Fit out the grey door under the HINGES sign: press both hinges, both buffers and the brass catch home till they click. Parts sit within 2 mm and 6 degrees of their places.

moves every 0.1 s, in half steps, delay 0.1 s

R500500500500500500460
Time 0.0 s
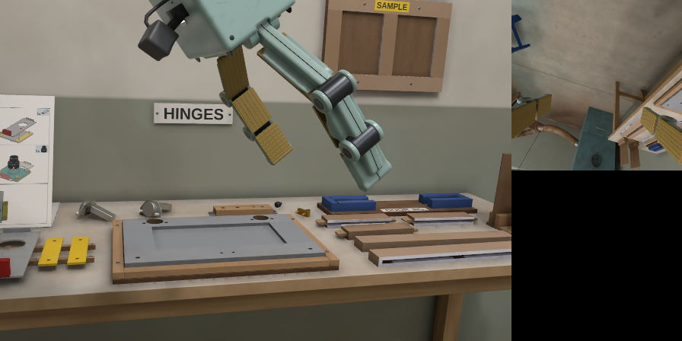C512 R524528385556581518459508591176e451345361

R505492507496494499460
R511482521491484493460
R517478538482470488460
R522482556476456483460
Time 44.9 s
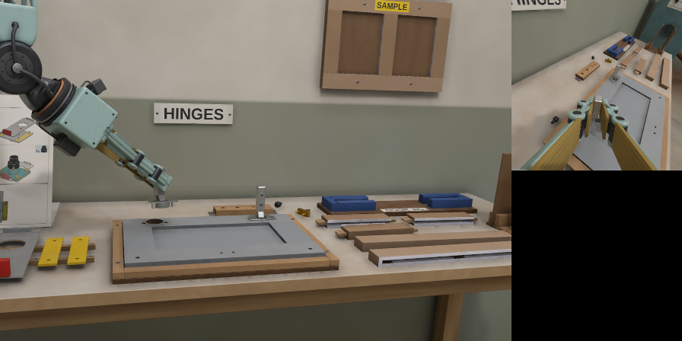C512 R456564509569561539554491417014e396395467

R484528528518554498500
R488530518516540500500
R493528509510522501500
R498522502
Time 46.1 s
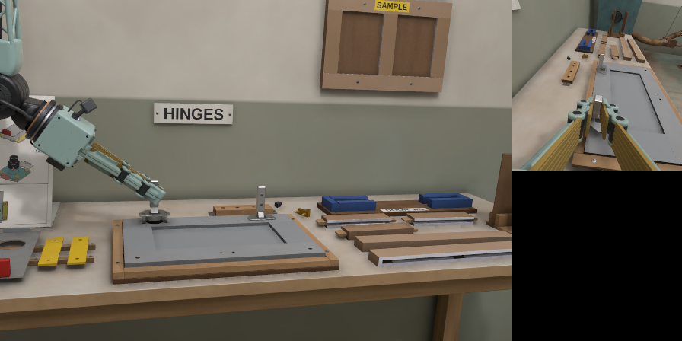C512 R453572513579558522526500404014e385407475

R500510500
R500510500
R500512500
R500510500
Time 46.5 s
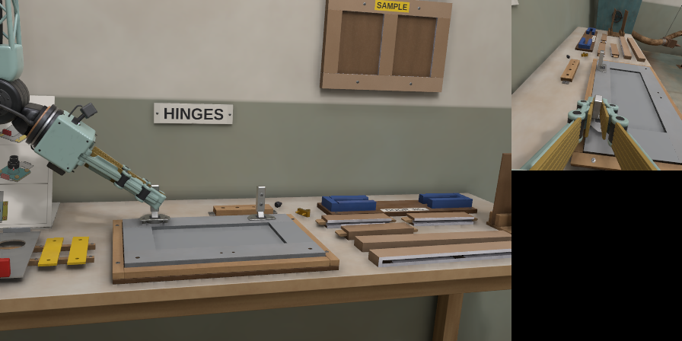C512 R453575513579558522526500404014e385410477

R500506500
R500502500
hold
hold
R500510500
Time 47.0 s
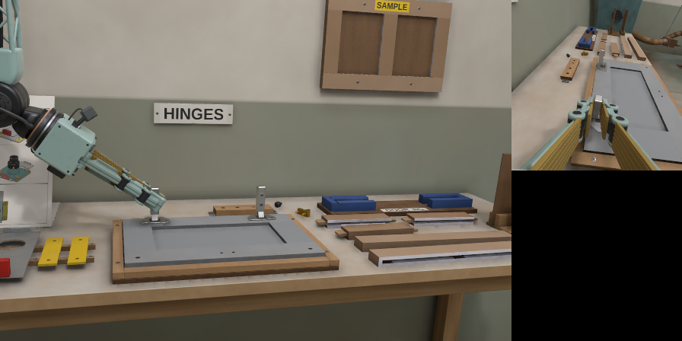C512 R453576513579558522526500404014e386410477

R500516500
R500522500
R500528500
hold
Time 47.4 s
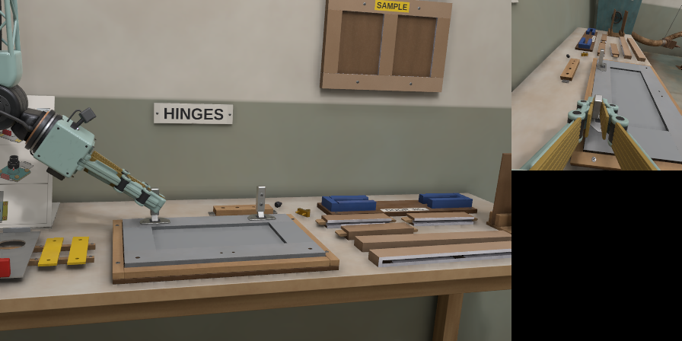C512 R453576513580556522526500404014e385412478

hold
R500512500
R500500500
R500498500
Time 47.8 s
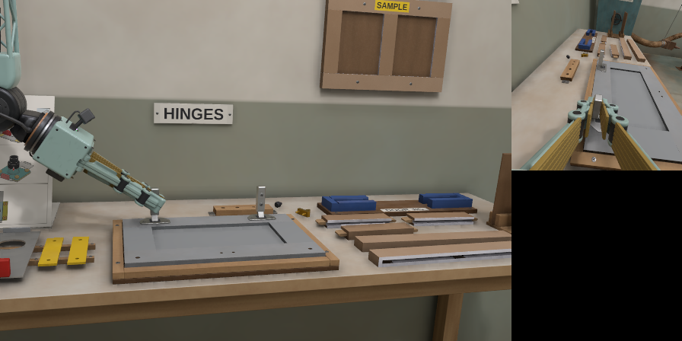C512 R453576513580556522526500404014e385412478

hold
R500498500
hold
R500498500500500500520
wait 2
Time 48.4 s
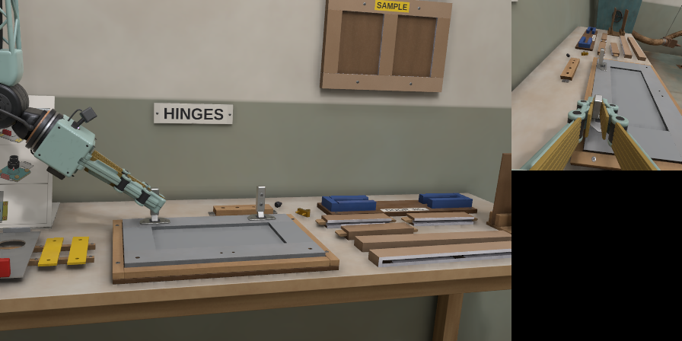C512 R453576513579557522526500404015e385411477

hold
hold
hold
R498498500
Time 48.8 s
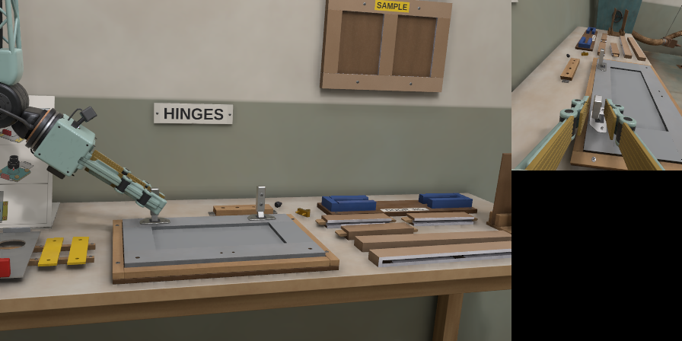C512 R453576513579557522526500404034e385411477

R492486499
R485468496
R475448493
R473436494501498504500
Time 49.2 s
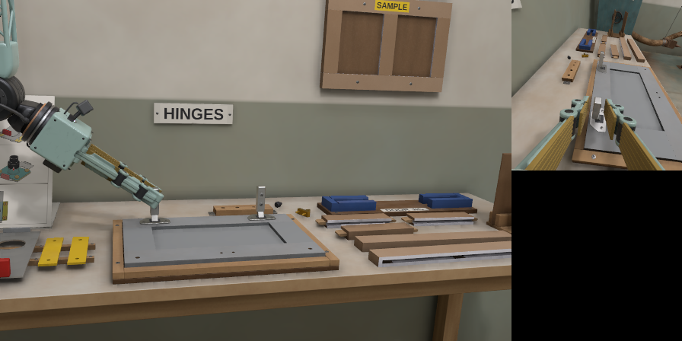C512 R450570512579557522527500404034e383405474

R489438508505494520500
R513446519507490535494
R534458532510488545500
R546470542510486547500
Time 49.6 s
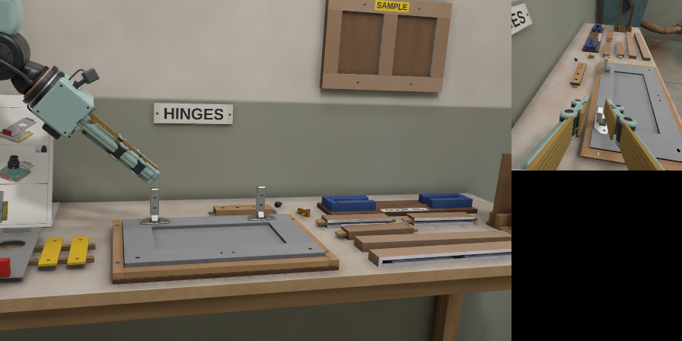C512 R451558516565570530531511406031e392385460

R561480550508486547500
R574486559508484545500
R581488566508480541500
R583494566505480536500
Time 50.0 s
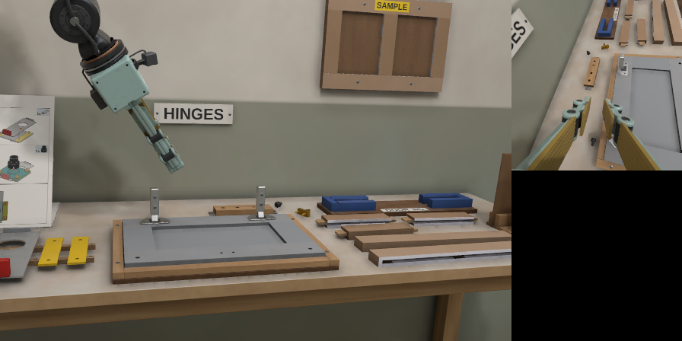C512 R465555528538584538536525410028e416377447

R581496562502480528500
R561496546503484520500
R539494533502490512500
R524488531503494506500
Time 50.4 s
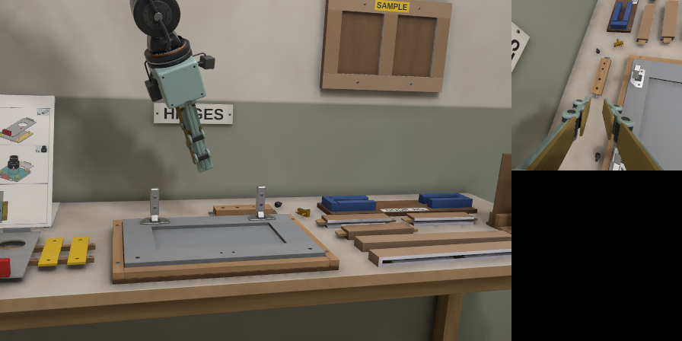C512 R477556536520589541540530414028e431381444

R524494531501494504500
R539502537499490506500
R553502547497486508500
R564508554495482511500
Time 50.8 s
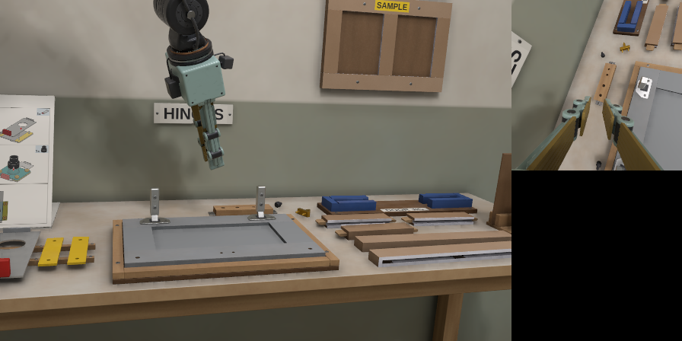C512 R485556543514590540545531416028e438386445

R568512554493480511500
R564514554493478509500
R559516551493478505500
R554520545492480501500
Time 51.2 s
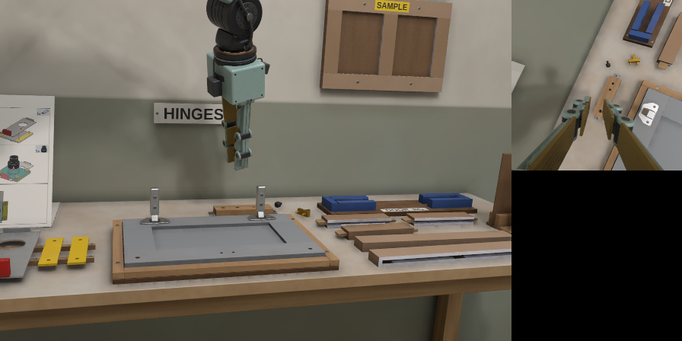C512 R499559555501594533557527422028e450401450

R554522541492482499500
R549524538492484499500
R543524535490484497500
R539526533487484496500
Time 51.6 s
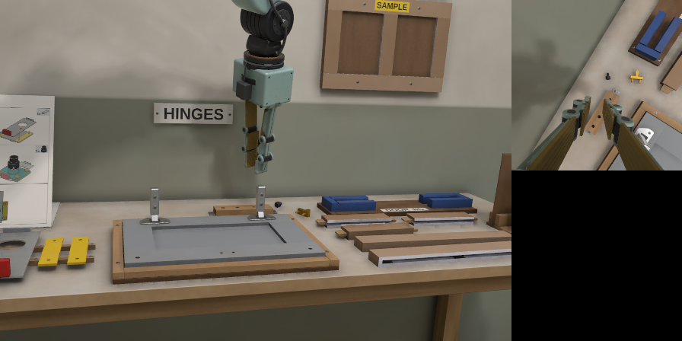C512 R509563561497597525565521427028e457418457

R536528531487484492500
R534532528487484490500
R529534524485486490500
R525536519485490490500
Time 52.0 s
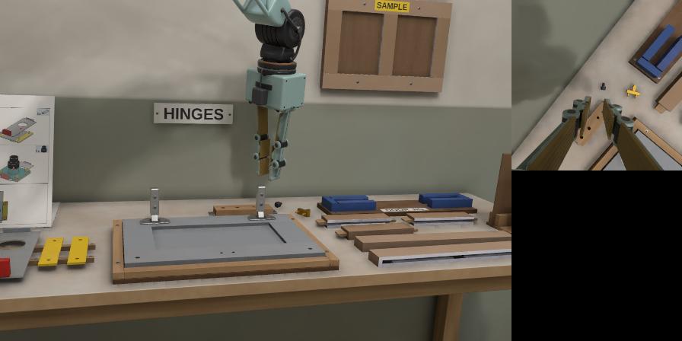C512 R517570568499599511575508434028e459438465

R520538515487492492500
R511538511491494493500
R507538507493498495500
R501524504
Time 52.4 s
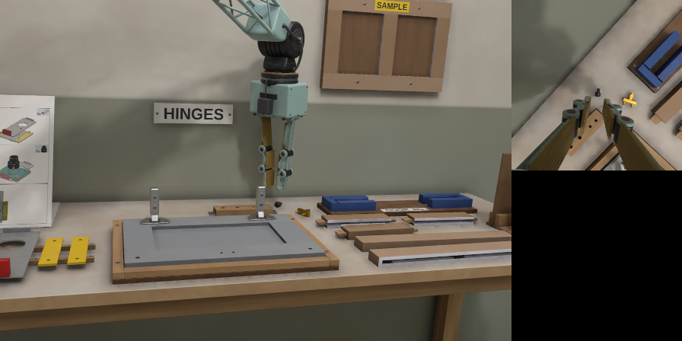C512 R519578569502600503577500436028e459456470

R500508502
R500498500
hold
hold
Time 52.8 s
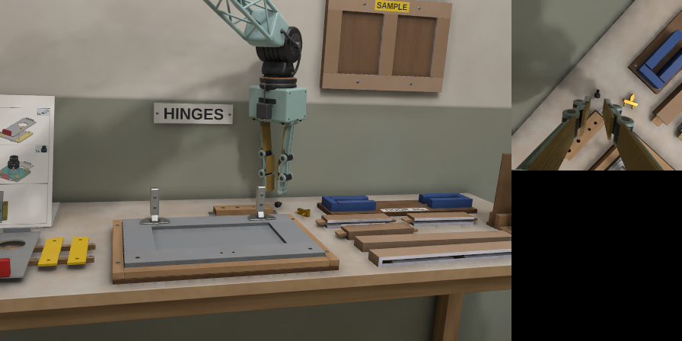C512 R519578569503600504577500436028e459456470

hold
R500512502
R500526502500498500500
R500536500
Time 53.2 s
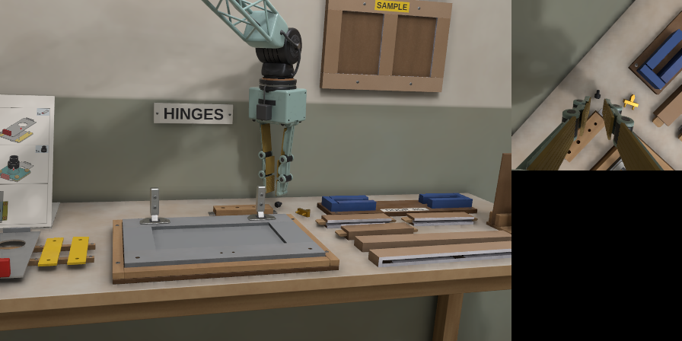C512 R519581570503600504577500437028e459458471

R502532500
R502528500
R500524500
R500514500
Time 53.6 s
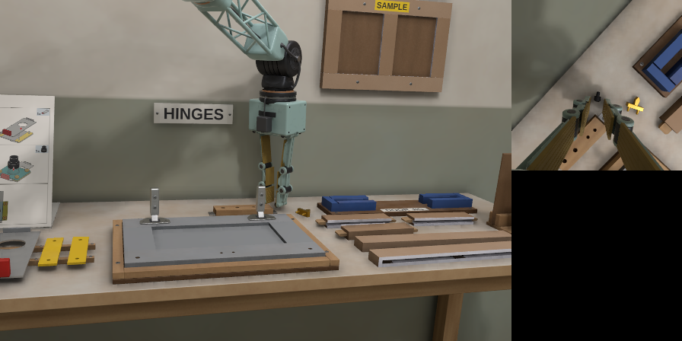C512 R519587569503600504578500437028e459463471

R500508502
R500506502
hold
R500500500500500500472
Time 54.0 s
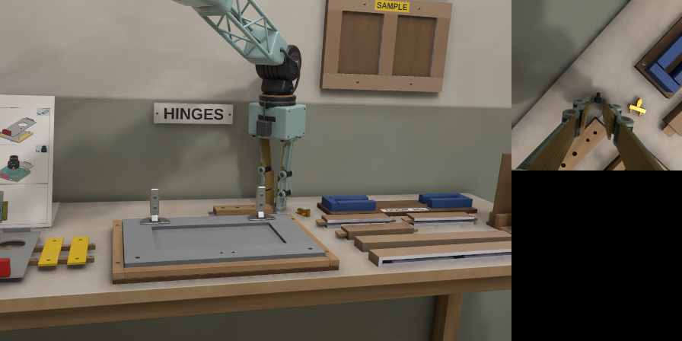C512 R519588570503600504578500437028e459464471

hold
hold
hold
hold
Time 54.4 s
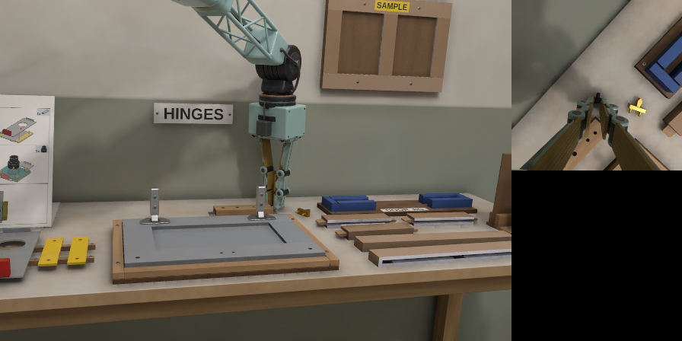C512 R519588570503600504578500437013e459464471

hold
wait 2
R500486500
R500470498
R501450492501506506500
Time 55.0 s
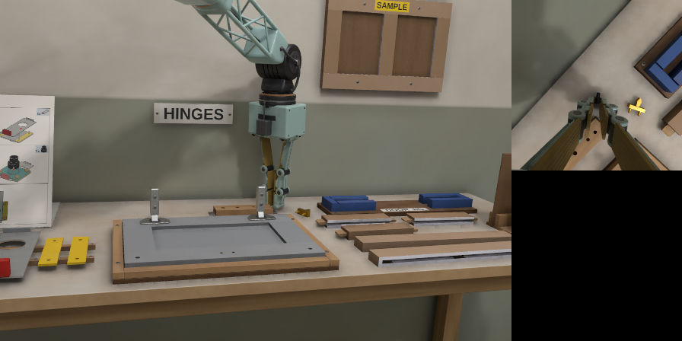C512 R519585570503600504578500437013e459461471

R504444483500512516500
R507452465499522534500
R509464446496532549500
R512476426497536557500
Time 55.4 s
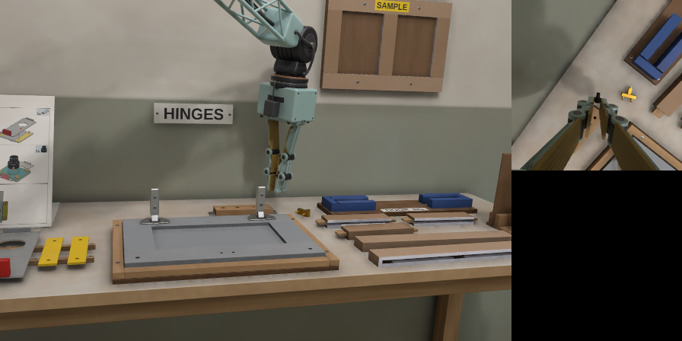C512 R521575561482598504562515423013e467462466

R514478411498536559500
R517480399500536559500
R520486390498538559500
R521486382498538559500
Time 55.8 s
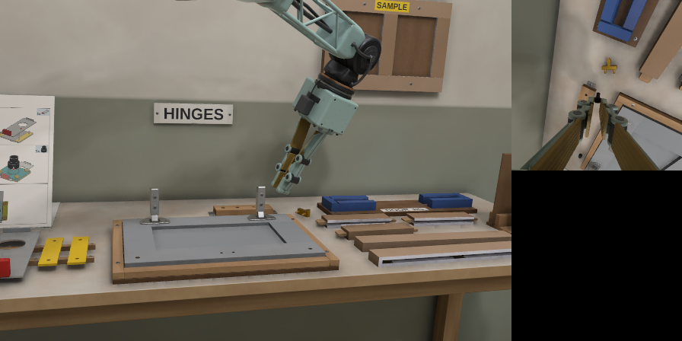C512 R524571544452587512535531412013e486466451

R522490378498536559500
R522492376497536557500
R524496376497536557500
R524500376497536557500
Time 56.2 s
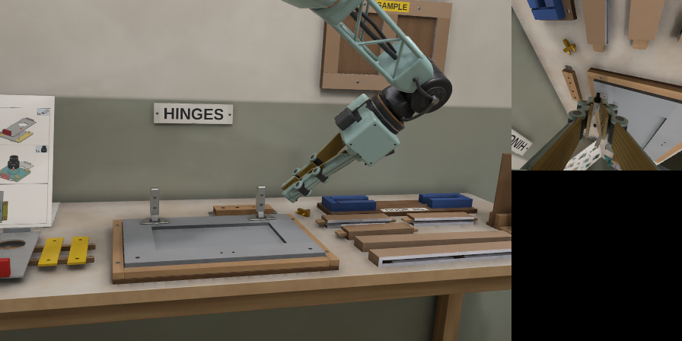C512 R529569519428564528496536407013e504464431

R524504380497534557500
R521508388497534557500
R521510396497534555500
R518514407499536555500
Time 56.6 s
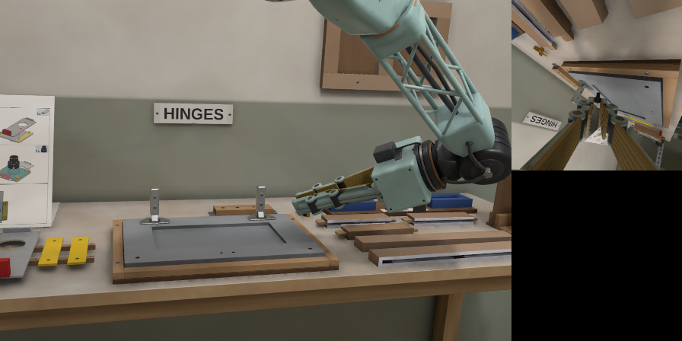C512 R534570496420535548458525413013e518470410

R517518417499534555500
R513524434499532551500
R511528448498528545500
R506530471500518528500
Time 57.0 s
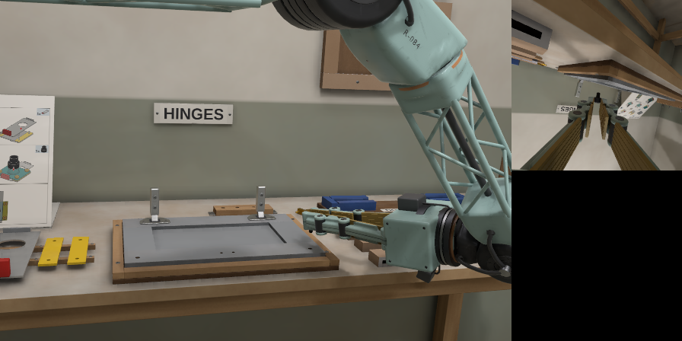C512 R537576480428505569431502428013e526480395

R502526488500508512500
R500516498
hold
hold
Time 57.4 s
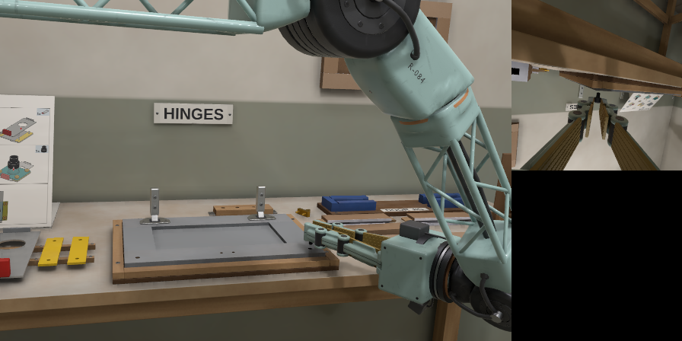C512 R537578480429503570430500429013e527485393

hold
R500502500
R500506498
R498508498500500502500
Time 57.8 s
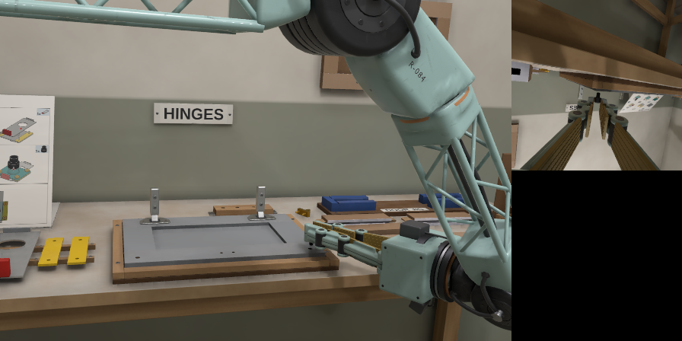C512 R537579479429504570430500429013e527485393

R498510498
R500512500
R500512500
R500510500
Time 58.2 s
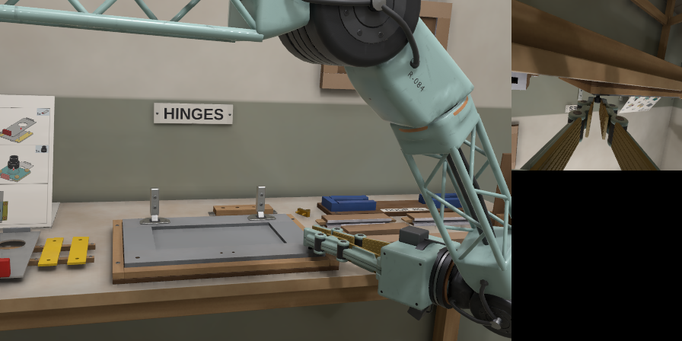C512 R537581479428503570430500428013e527488393

R500508500
R500508500
hold
hold
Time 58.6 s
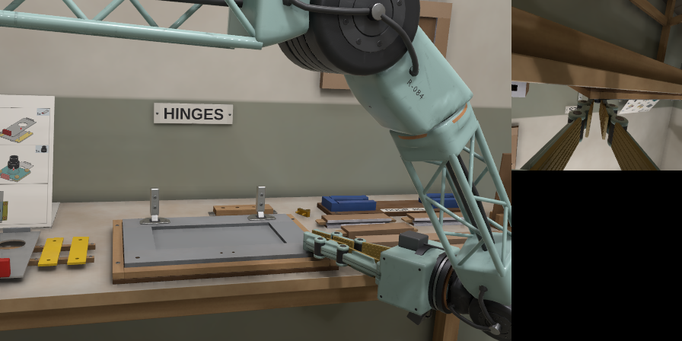C512 R537583479429503570430500429013e527489393

R500506500
R500512500
R500516500
R500518500
hold
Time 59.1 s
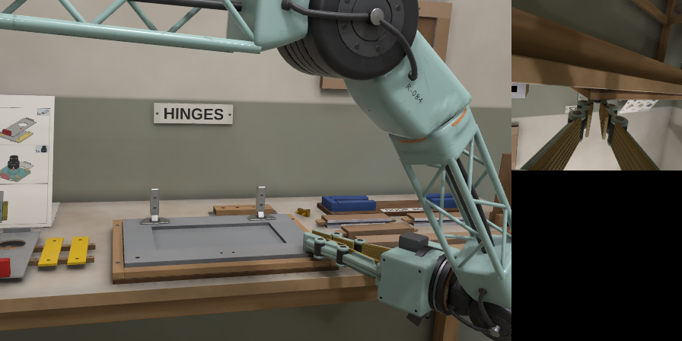C512 R537583479428502570430500428013e527491393

hold
hold
R500508500
R500500500
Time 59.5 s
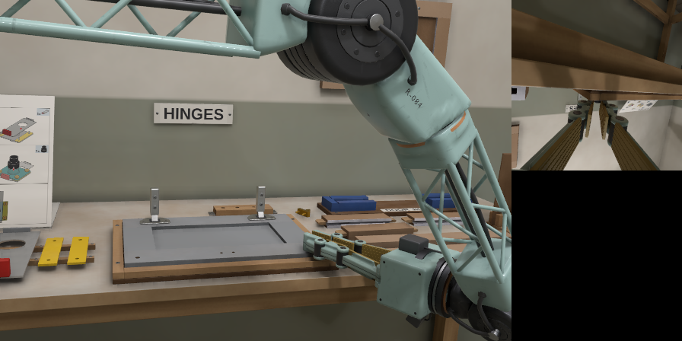C512 R537583479429501570430500429013e527491393

R500498500496500497500
hold
hold
R500498500500500500521
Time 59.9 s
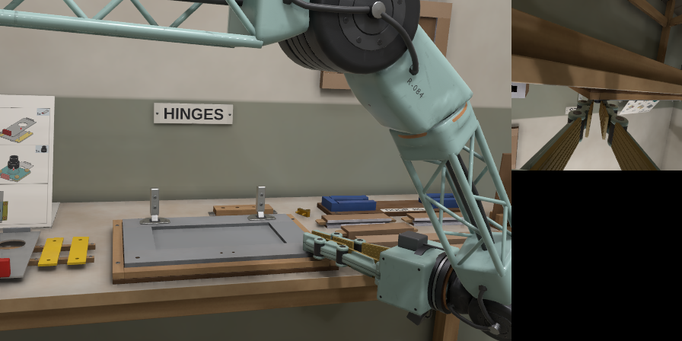C512 R537583479429504570430500429013e527489393

hold
hold
hold
hold
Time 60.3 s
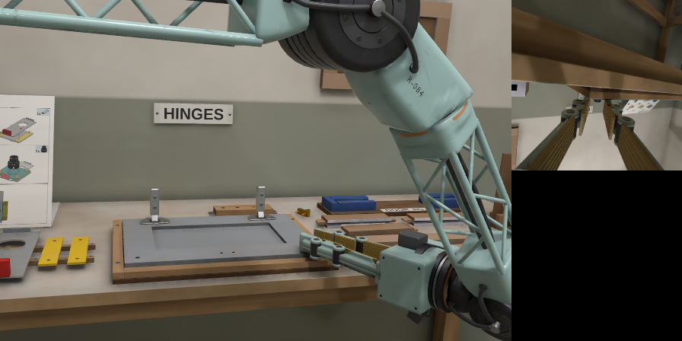C512 R537583479429504570430500429034e527488393

hold
R500492500
R500476500
R497456508498500500500
R489440522492500499500
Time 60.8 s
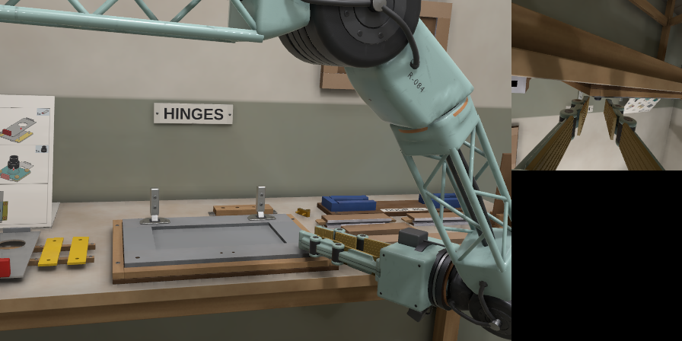C512 R537578480429504570429499429034e527483393

R473436540481498496500
R458440560469498492500
R445448574460498491500
R431456576458498489500
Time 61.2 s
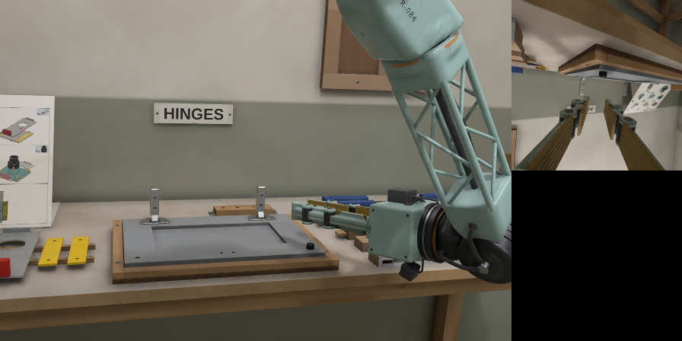C512 R529565491430519569429488431034e521457402

R423462573458498487500
R410464568458500485500
R402468566458500485500
R393474561459500483500
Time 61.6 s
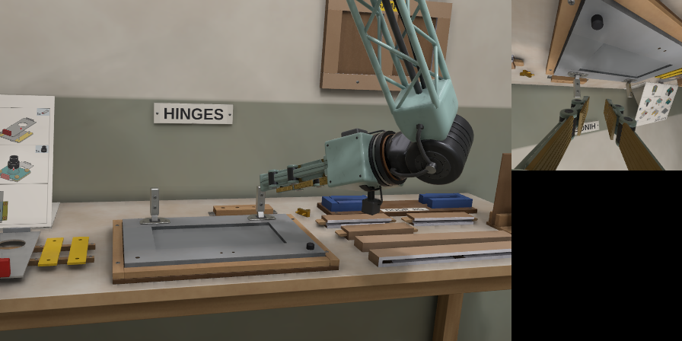C512 R513559504433541561427476436034e504429415

R391480557461502481500
R386484550465502478500
R385488546467502476500
R382496540467504476500
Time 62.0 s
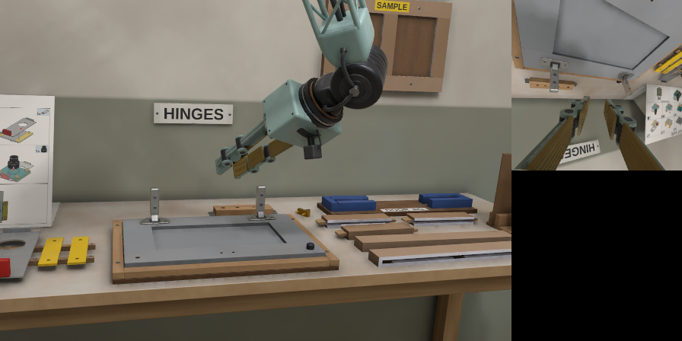C512 R486555517442567548421471446034e481406428

R380502536468506474500
R383512530472508469500
R384520525473510467500
R395532516475512465500
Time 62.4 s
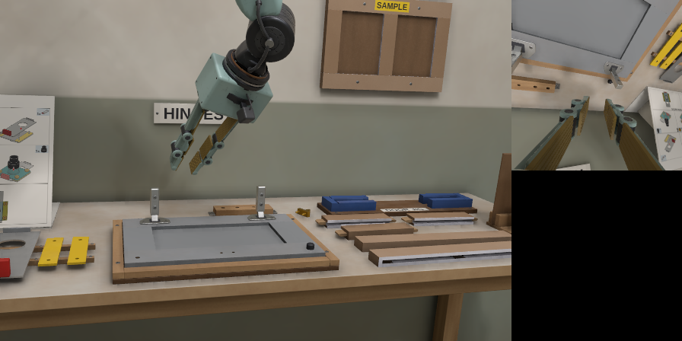C512 R464557523458583537414476455034e453389438

R410546508477514465500
R427558500483516466500
R449570493488518467500
R471570492491514475500
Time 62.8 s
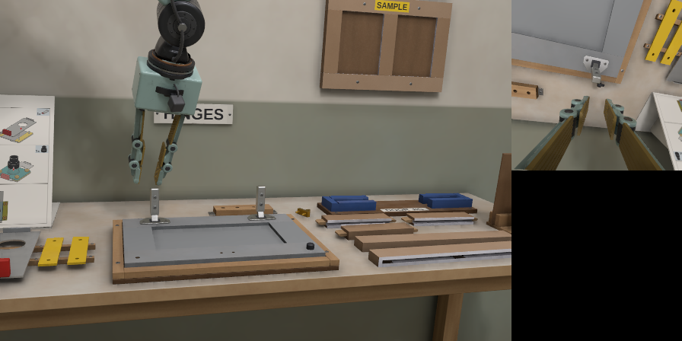C512 R445569523486595528405495470034e432386448

R485558496492506487500
R496536499
hold
R502502500500500500500
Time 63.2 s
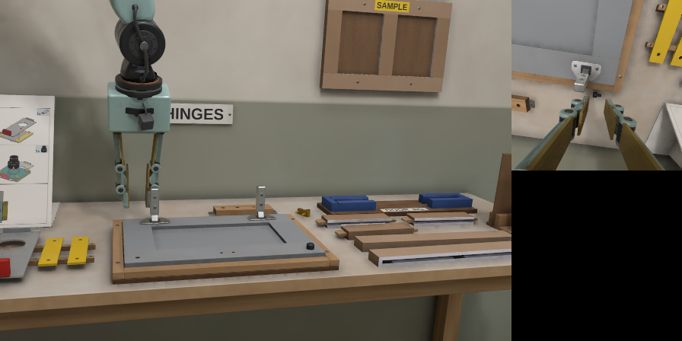C512 R443578523493597525404500473034e428390454

R502500500
hold
hold
R500512500
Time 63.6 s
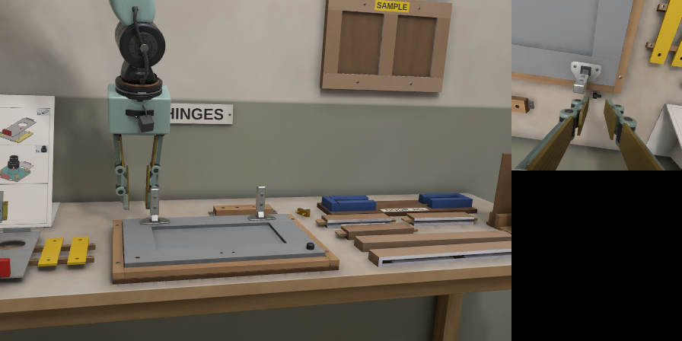C512 R443578523493597525404500473034e428390454

R500526502
R501534504
R501532504
R498526502
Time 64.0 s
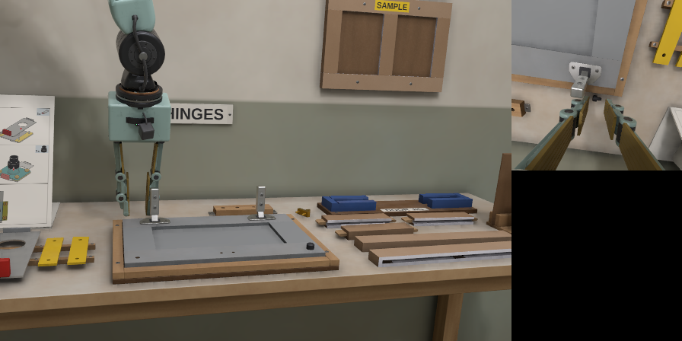C512 R443583523493597525404500473034e430395457

R498522502
R500514502
R500510502
hold
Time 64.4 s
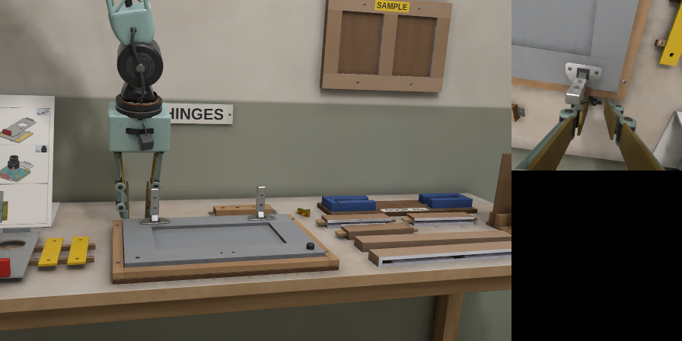C512 R443587524493597525404500473034e430398459

hold
R500502500500500500466
hold
hold
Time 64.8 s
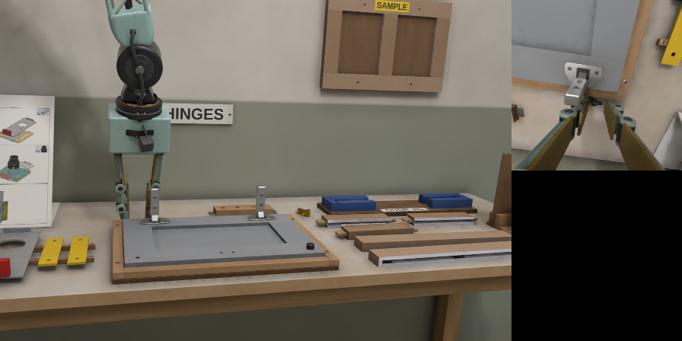C512 R443587524493597525404500473030e430398459

hold
hold
hold
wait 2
R500486500
